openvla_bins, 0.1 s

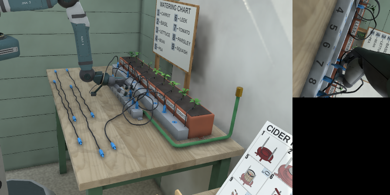R -70 -21 1399, 78 59 -20, 50 -39 78, 2, tips 18 34 106, 19 58 108, 6 45 63. Base. Camera 1427, 6 -92 -39

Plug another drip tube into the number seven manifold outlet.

128 128 128 128 128 128 0 128 128 128 128 128 128 128 128 128 128 128 128
